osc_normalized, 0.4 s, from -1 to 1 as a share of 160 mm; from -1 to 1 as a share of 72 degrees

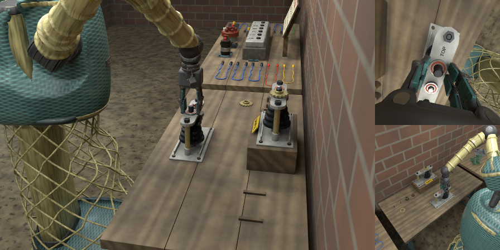R 546 -188 165, -1 1 -100, -99 14 1, 43. Base. Camera 663 -1577 784, -8 89 -44, 100 8 -3

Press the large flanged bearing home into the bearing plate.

[-0.002, 0.003, 0.034, 0.000, 0.000, 0.000, 0.52, 0.000, 0.000, 0.000]
